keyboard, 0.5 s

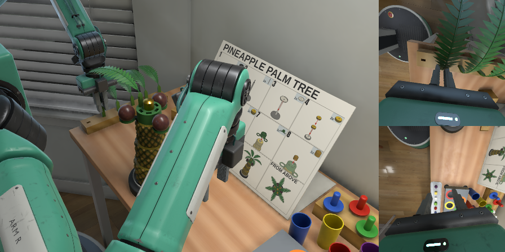R 45 485 451, 0 100 0, 63 0 77, 51. L -277 662 949, 5 100 -5, 79 -1 61, 10. Camera 727, 0 61 79, 100 0 0

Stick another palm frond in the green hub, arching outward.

L> d6 r44 s8 e2 x10
